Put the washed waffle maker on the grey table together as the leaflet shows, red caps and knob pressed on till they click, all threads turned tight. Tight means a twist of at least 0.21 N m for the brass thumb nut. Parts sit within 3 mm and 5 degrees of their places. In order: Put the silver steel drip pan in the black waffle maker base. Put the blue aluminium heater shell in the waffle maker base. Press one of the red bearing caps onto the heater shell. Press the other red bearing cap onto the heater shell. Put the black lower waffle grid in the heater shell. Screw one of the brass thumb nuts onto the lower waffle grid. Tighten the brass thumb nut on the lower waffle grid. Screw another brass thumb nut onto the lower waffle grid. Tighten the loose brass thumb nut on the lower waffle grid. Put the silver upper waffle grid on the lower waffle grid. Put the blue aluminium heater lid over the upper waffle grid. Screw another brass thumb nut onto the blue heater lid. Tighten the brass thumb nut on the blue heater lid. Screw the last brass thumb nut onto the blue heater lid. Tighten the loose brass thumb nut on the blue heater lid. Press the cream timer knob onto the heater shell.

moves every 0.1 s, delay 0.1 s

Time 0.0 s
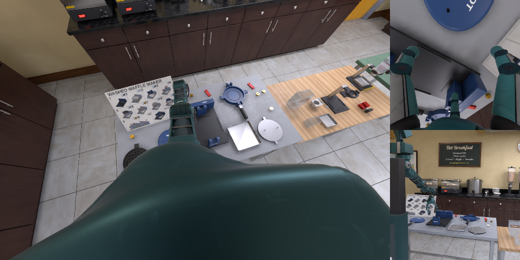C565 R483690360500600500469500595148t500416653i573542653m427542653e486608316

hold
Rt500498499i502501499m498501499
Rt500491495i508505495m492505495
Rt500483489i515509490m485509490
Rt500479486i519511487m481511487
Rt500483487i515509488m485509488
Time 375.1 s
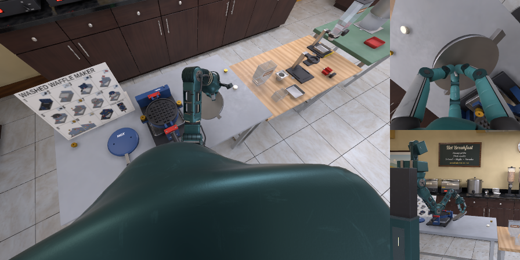C565 R522640368522596515425527440000t500491651i506504652m495503652e496629296

R499475499t502531478i465475461m536482465e500477501
R499476499t502531478i465475461m536482465e500478501
R500476500t502531477i465475461m536482464e500478501
R500479500t503531478i465475461m536482465e500479500
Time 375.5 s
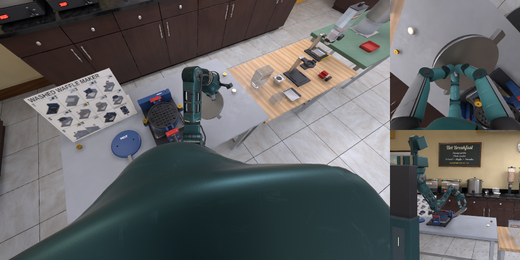C565 R522640368522596515425527440000t500491651i506504652m495503652e496629296

R500477500t503531478i465475461m536482465e500478501
R500477499t503531478i465475461m536482465e500478501
R500476499t503531478i465475461m536482465e500478501
R499477499t503531478i465475461m536482465e500478501
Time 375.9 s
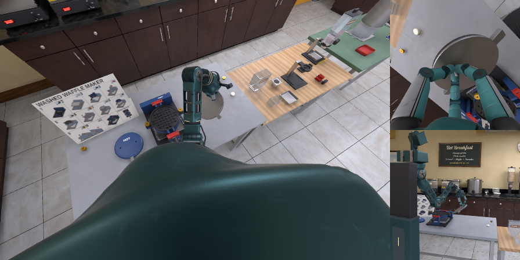C565 R522640368522596515425527440000t500491651i506504652m495503652e496629296

R499478499t503531478i465475461m536483465e500478500
R500477499t503531478i465475461m536483465e500478500
R500476499t503531478i465475461m536483465e500478501
R500476500t503531478i465475461m536483465e500478501
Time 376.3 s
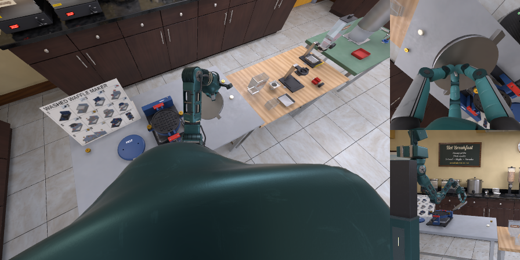C565 R522641368522596515425527440000t500491651i506504652m495503652e496629296

R500477500t503531478i465475461m536483465e500478501
R500480499t503530478i465475461m536483465e500479500
R500483499t503530478i465475461m536483465e500481498
R499489499t503530478i465475461m536483465e500486498
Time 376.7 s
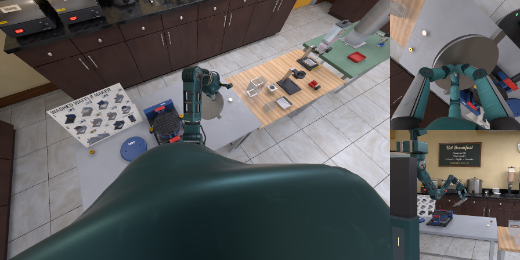C565 R522641368522596515425527440000t500491651i506504652m495503652e496629296

R499494499t503530478i465475460m536483465
Rt503530478i465475460m536483465
Rt503530478i465475460m536483465
R500497500t503530478i465475461m536483466
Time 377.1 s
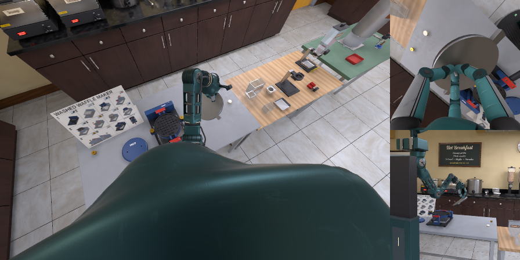C565 R522642368522596515425527440000t500491651i506504652m495503652e496630295

Rt503530478i465475461m536483466
R499498499t503530479i465475461m536483466
R493498498t503530478i465475460m536483465
R485499497t503530478i465475460m536483465
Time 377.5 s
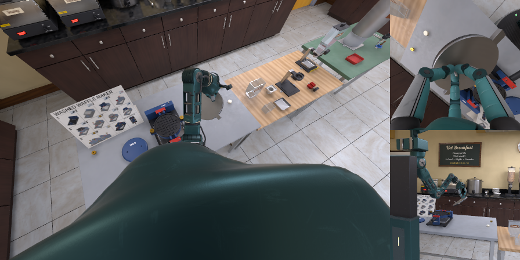C565 R522642368522596515425527440000t500491651i506504652m495503652e496630295

R476500495500501500500t503530479i465475461m536483466
R469501494499502500500t503530479i465475461m536484466
R464502493t503530479i465475461m536484466
R460503493499502500500t503530478i465475460m536484466
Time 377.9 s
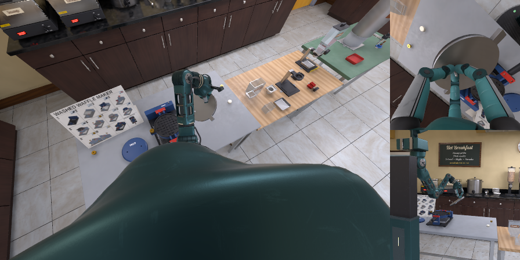C565 R511643366523596514424527441000t500491651i506504652m495503652e491631294

R459506492t503530479i465475461m536484466
R459508492499502501500t503530479i465475461m536484466
R460509492499502501500t503530479i465475461m536484466
R459509492t503530478i465475460m536484466
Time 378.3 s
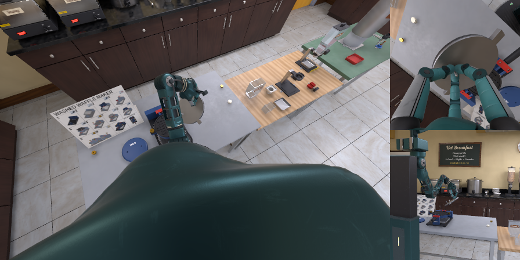C565 R494647362524596513423527443000t500491651i506504652m495503652e484631291

R460511492499501500500t503530478i465474460m536484466
R460512493499502500500t503530479i465475461m536484466
R461513493t503530479i465475461m536484467
R461514493500502501500t503530479i466475461m536484466
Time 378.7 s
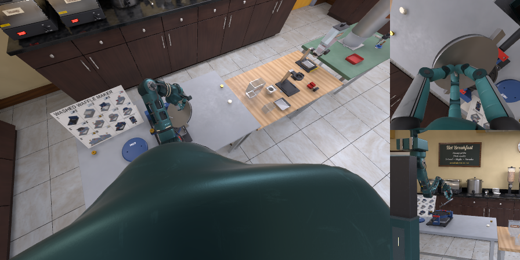C565 R477652359525596512421527444000t500491651i506504652m495503652e476631289

R462515492t503530478i465474460m536484466
R464515493499501500500t503530479i465474460m536484466
R469514494499501500500t503530479i465474461m536484467
R473511495t503530479i466474461m536484467
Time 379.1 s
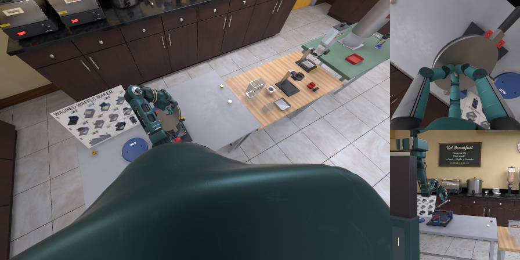C565 R461659356525596511421527446000t500491651i506504652m495503652e469629288

R480508496500501501500t503530479i466474461m536484467
R487505497t503530479i465474460m536484466
R494502498t503530479i465474460m536484466
Rt503530479i466474461m536485467
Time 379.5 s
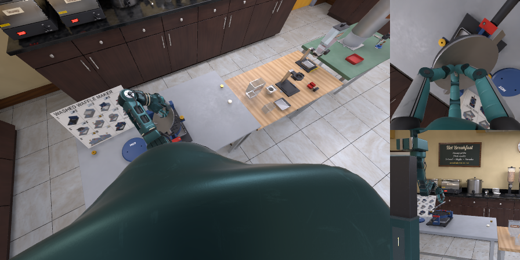C565 R454663354525596511420527447000t500491651i506504652m495503652e465627288

Rt503530479i466474461m536485467
Rt503530479i466474460m536485466
Rt503530479i465474460m536485466
Rt504530479i465474460m536485466
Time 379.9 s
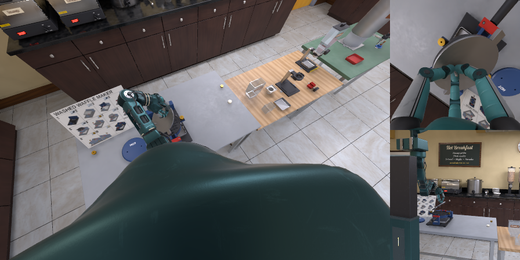C565 R454663354525596511420527447000t500491651i506504652m495503652e464627288

Rt504530479i466474461m536485467
Rt504530479i466474461m536485467
Rt504530479i466474460m536485466
Rt504530479i465474460m536485467
Rt504530479i466474460m536485467
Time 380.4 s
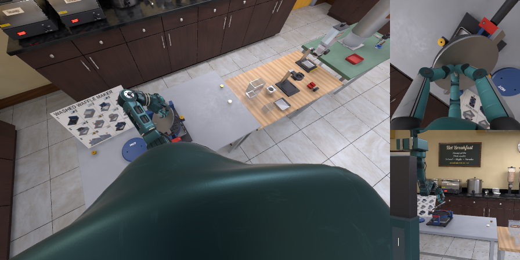C565 R454663354525596511420527447000t500491651i506504652m495503652e464627288

R499502499t504530480i466474461m536485467
R499507499t504529480i466474461m536485467
R499510499t504530479i465474460m536485467
R500509500t504530479i465474459m536485467
R501508500499500501500t504530479i465474459m536485467
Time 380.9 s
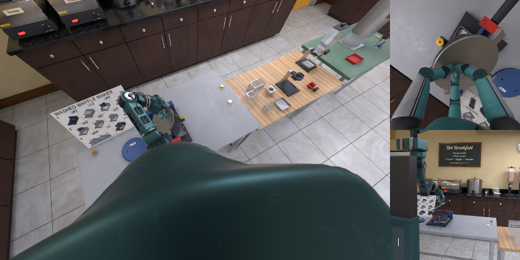C565 R453666354525596510420527447000t500491651i506504652m495503652e464628287

R503508501499500502500t504530479i465474460m536485467
R504508502499500503500t504530479i466474460m536485467
R506508503499500503500t504530479i466474460m536485467
R507507503498500504500t504530479i465474460m536485467
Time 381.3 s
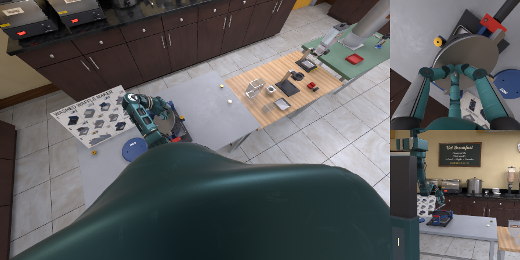C565 R454671355523597509419525446000t500491651i506504652m495503652e466628287

R506507502498500504500t504530479i465474460m536486467
R506507502499500503500t504530479i465474460m536486467
R506508502499500503500t504530479i465474459m536486467
R505508502498500504500t504530479i465473459m536486467
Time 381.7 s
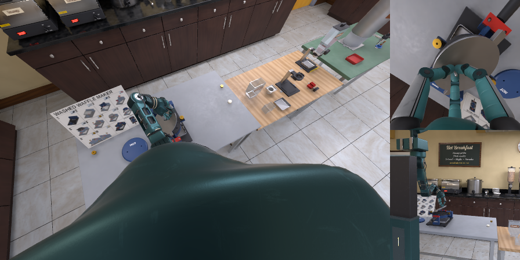C565 R457674356519598507418520446000t500491651i506504652m495503652e468629288

R504509502498500504500t504530479i465473459m536486467
R504509502498500503500t504530479i465474459m536486467
R503509501498500503500t504530479i466474459m536486467
R503509501498500503500t504530479i466474459m536486467
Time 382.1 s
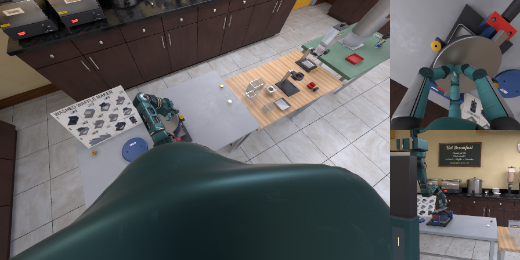C565 R459679357514599505417514445000t500490651i506503652m495503652e470629289

R503509501499500503500t504530479i466474460m535486468
R503509501499500503500t504530479i467474461m535486468
R502509501499500503500t504530479i466474461m535486468
R500505500499500502500t504531479i466473460m535486468
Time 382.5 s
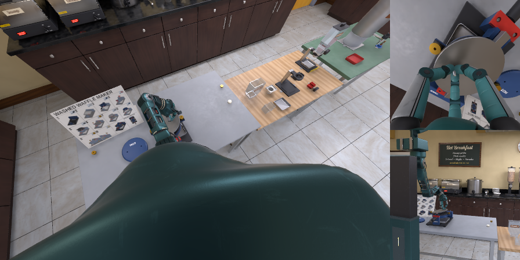C565 R460683358510599502417510445000t500490651i506503652m496503652e472630289

R499501499t504531478i466473460m535486468
Rt504531478i466473459m535486468
Rt504531478i466473460m535487469
Rt504531478i466473460m535487469
Rt504531478i466473460m535487469
Rt504531478i467473460m535487469
Rt504531478i467473460m535487469
Rt504531478i467473460m535487469
Rt504531478i467473461m535487469
R498500499t504531477i467473460m535487469
R499502500t504531477i467473460m535487469
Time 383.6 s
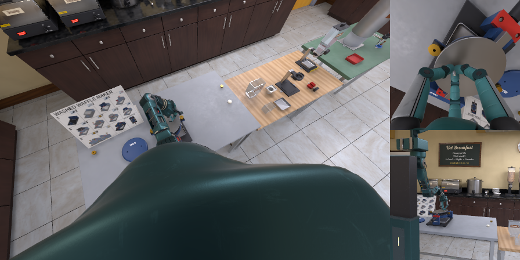C565 R461684358508600502417508445000t500490652i505503651m496503652e472630289

R500503500499500501500t504531477i467473460m534487469
R500504501499500502500t503531477i467473461m534487469
R500504501t503531477i468473461m534487469
R499505500499500501500t503532477i468473462m534487470
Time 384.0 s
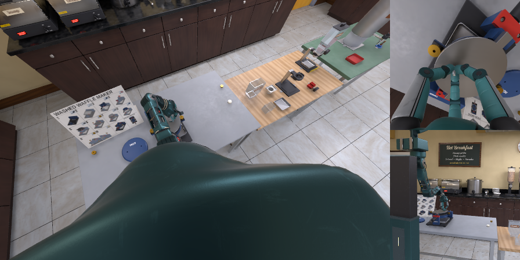C565 R461685359507600501417506445000t500490652i505503651m496502651e473629290

R499506500499500501500t503532477i470473465m534487470
Rt503532477i471473466m533488471
Rt503532477i470473465m533488471
R500500500t503532476i469473463m533488471
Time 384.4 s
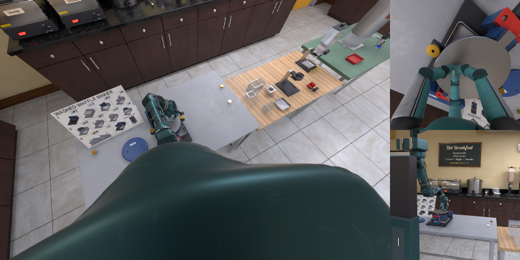C565 R461687359506600500416505445000t500489652i505503651m497502651e473629291

Rt503532476i471473467m532488472
Rt503532476i471473467m532488472
R503500497499500500500t500527480i465480463m534481464
hold
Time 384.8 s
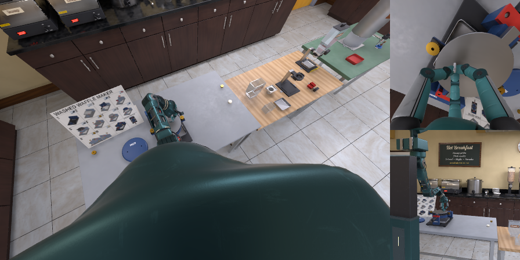C565 R461687359505600500417505445000t500494649i506503651m498501650e474629290

Rt500499503i498499501m499501502
hold
Rt500501502
R500498499500500501500t500504498i494497496m503498498
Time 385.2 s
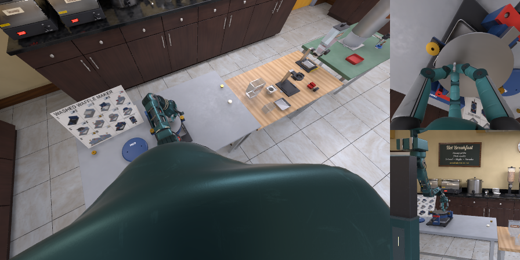C565 R461687359505600500417504445000t500491653i508505654m495503652e474629290

Rt500517490i478487484m520489486
Rt500529480i464479467m533481469
Rt500533474i460477458m538478459
Rt500531476m538478460
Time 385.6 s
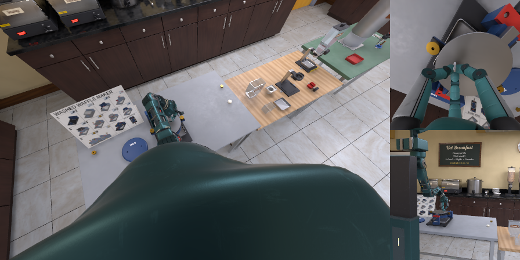C565 R460687359504600500417503445000t500493652i506503653m495503652e474629291

R502501499500500499500t500528478i464479462m538478462
Rt500515488i477487478m524486478
Rt500494498i501501495m500500495
Rt500481501i516509501m485509500
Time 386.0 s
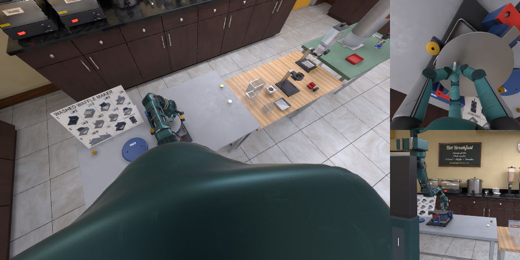C565 R461687360504600500417504445000t500495651i504503652m494503652e474629291

Rt500481502i517510502m484509501
Rt500485503m486508503
Rt500495501
hold
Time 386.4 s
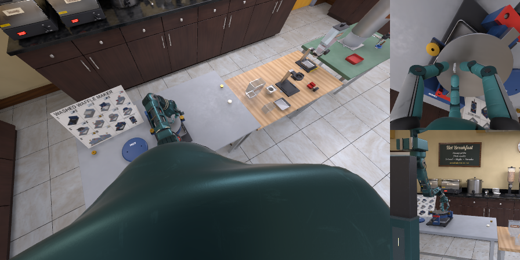C565 R461687359504600500417504445029t500476652i519511652m481511652e473629291

Rt500501500i501500500
Ri499500500m501500500
Rt500501500
hold
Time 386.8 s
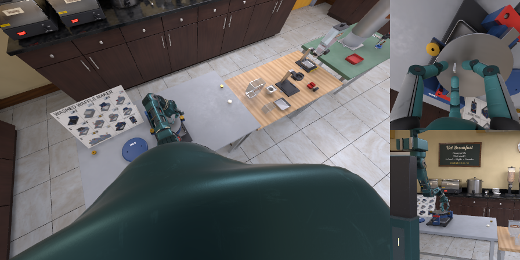C565 R461687359504600500417504445032t500476652i521512653m479512652e473629291

hold
Rt500501500i499499500
hold
R499501500500500499500
hold
R499500500
hold
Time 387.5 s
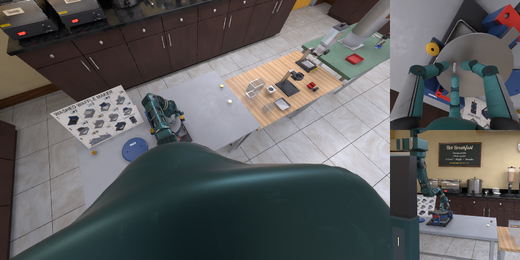C565 R461687359505600500417505445030t500477652i520512653m479512652e473629291

hold
R503501498
R506502496
R507502495
R505501496
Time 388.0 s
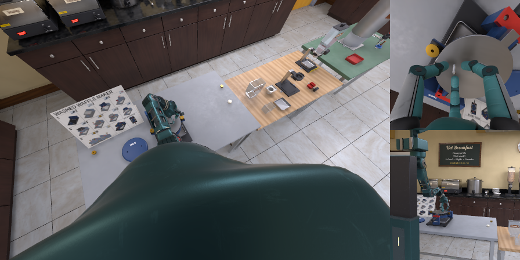C565 R462687359505600500417505445030t500477652i520512653m479512652e474630290

R503501498
hold
hold
Ri501501500
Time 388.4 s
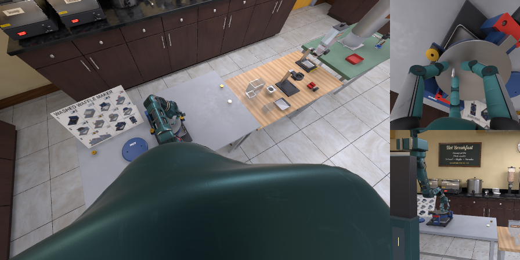C565 R463688358505600500417504445030t500477652i520511652m479512652e475631289

Rt500502500i498499500m502499500
Rt500504500i496498500m504498500
hold
Rt500504500i496498500m504498500
Rt500504500i496498500m504498500
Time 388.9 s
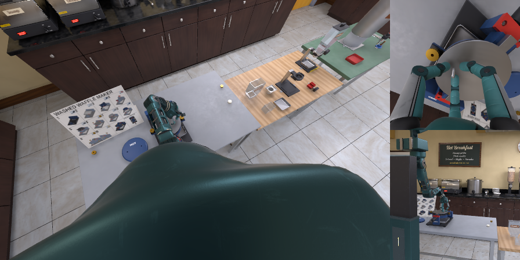C565 R463688358505600500417504445023t500480652i516510652m483510652e475631289

Rt500504500i496498500m504498500
Rt500504500i496498500m504498500
Rt500504500i496498500m504498500
Rt500504500i496498500m504498500
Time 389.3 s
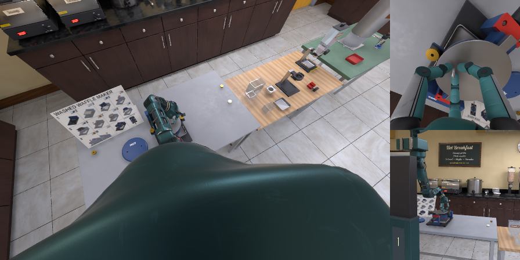C565 R463688358505600500417505445013t500485652i512507652m487508652e475631289

Rt500504500i496498500m504497500
Rt500504500i496498500m504497500
Rt500504500i496498500m505497500
Rt500499500i496497500m500500499
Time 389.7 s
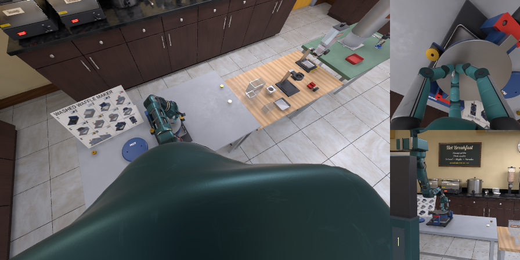C565 R463688358505600500417505445004t500489653i508505653m490506653e475631289

Rt500503498i497498498m505497497
Rt500509495i490494493m512493492
Rt500515492i485491488m519489488
R500500500t500515492i484491488m520489487
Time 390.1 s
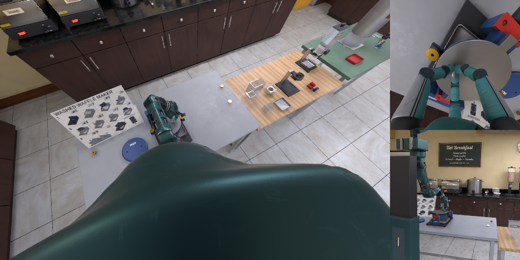C565 R463688358505600500417504445000t500491652i505503651m491505652e475631289

Rt500509495i490494494m514492492
Ri491495494m513492492
Rt500509495m513492492
Rm514492492
hold
R499500500
hold
R498500501
R497500501
R497501500
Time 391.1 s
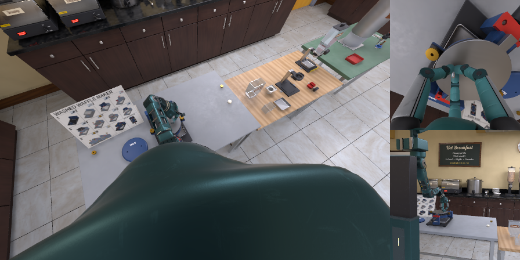C565 R462688358505600500417505445000t500490652i505503651m492505652e474631289

R497501500t500512494i489494493m514490491
R498502500t500513493i488493492m516489489
Rt500512494i490494493m515490490
Rt500510495i491495495m513491492
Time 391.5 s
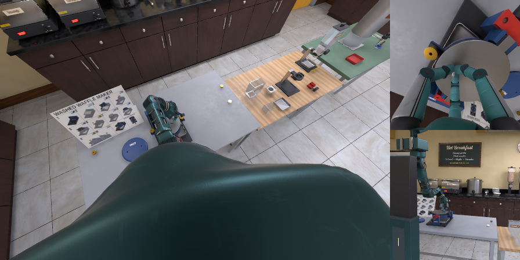C565 R462689358505600500417505445000t500491652i505503651m492505652e474630289

R500499500m513491492
Rm513491491
Rm513490491
Rm513490491
Rm513490491
Rm513490491
Rm513490491
Ri492495494m513490491
Ri492495494m513490491
Rt500508496i494496496m510492494
R500499500500501500500t500503499i498499499m503497498
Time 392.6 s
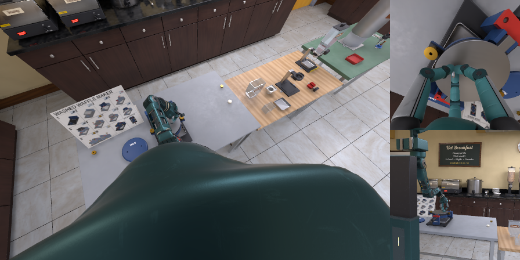C565 R462689358505600500417505445000t500491652i505503651m492505652e474630289

Rt500499500i500500501m499500500
Rt500499500i501501500m499501500
R500498500t500498500i501501500m499501500
R500490500t500498499i502501499m498501499
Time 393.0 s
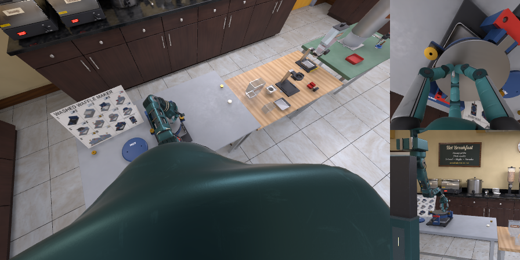C565 R462688358505600500416505446004t500489653i506504652m490506653e474630289

R499479500t500494500i506504500m496503500
R498472500t500489500i512507500m491505500
R495471500500503500500t500485500i516509501m487507500
R484478501500513500500t500483500i518510501m485509500
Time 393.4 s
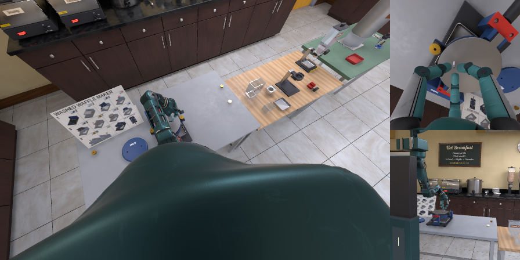C565 R461679358505600500416505446019t500480652i514508652m484509653e474630290

R469486504501524501500t500482500i518510501m483510500
R456495508503532503500t500482500i517510500m483510500
R450500510504535505500t500482500i517510500m483510500
R454503507504532507500t500482500i517510500m483510500
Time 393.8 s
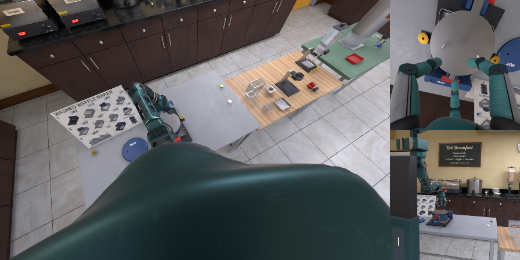C565 R447675360502600502402503480064t500458652i534520653m466520653e465621297

R461503505504528507500t500482500i517510500m483510500
R465504501504528508500t500482500i517510500m484510500
R466501495504532510500t500482500i516509500m484509500
R466501488503537511500t500482500i516509499m484509499
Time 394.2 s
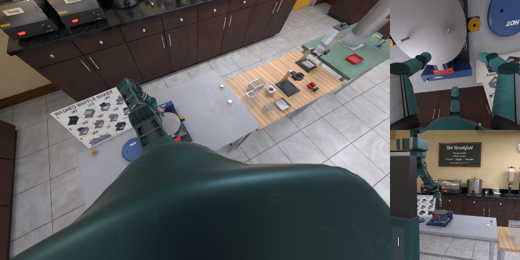C565 R430676361494599509403492523110t500436653i555531653m446531653e454602307

R467502484501541511500t500483499i516509499m484509499
R469502482499542510500t500483497i516509497m484509497
R471502479496542508500t500485494i516509493m484509493
R472503478494542507500t500485491i515509490m484509490
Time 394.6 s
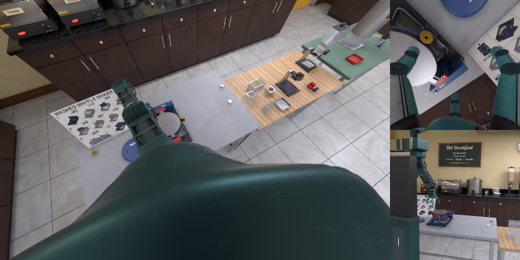C565 R416676354487598516435479573148t500414651i574543651m426543651e450599307

R473504477493542505500t500481486i517510488m483510488
R474506472491542503500i514508490m486508490
R476507467488541500500t500490492
R479508463487539498500
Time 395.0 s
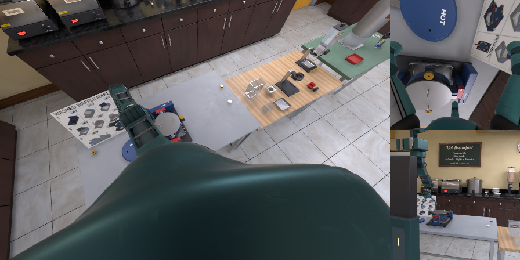C565 R405678343492599512490487599148t500394637i592553639m408553639e448599305

R481507462489538497500
R483509461492537497500
R482508462496537498500
R483508466499535499500
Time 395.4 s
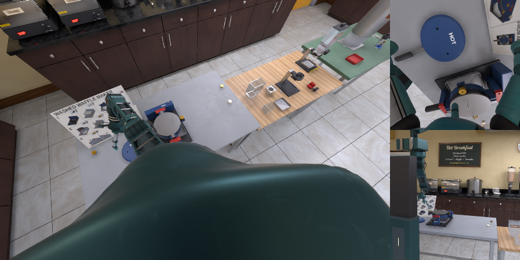C565 R397681326500600500544500590148t500392635i594554638m406554638e449610297

R486507473500528500500
R491506482499519500500
R496503492500509501500
hold
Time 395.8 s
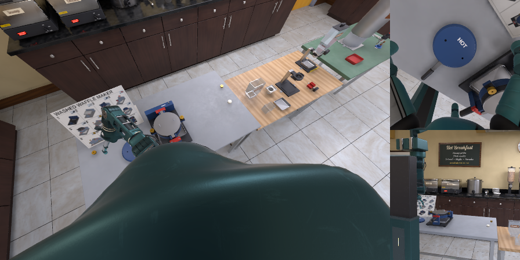C565 R392684316501600499573500568148t500392635i594554638m406554638e453623286

R501501501500500500500
hold
R500500500
hold
R500505500e500505500
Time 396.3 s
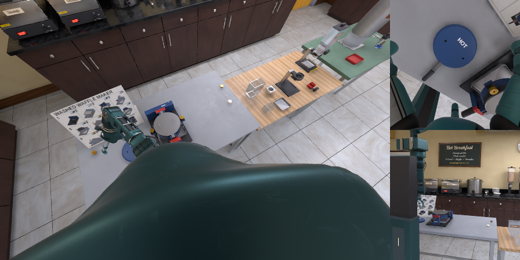C565 R392684316500600500574500568148t500392635i594554638m406554638e454623284

R500512500e500513500
R500520500e500520500
R500525500e500522500
R500527500e500522500
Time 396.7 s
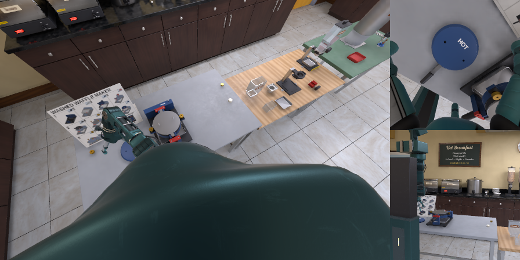C565 R392684316500600500574500568148t500392635i594554638m406554638e453622284

R500525500e500521500
R500521500e500521500
R500520500e500521500
R500520500e500521500
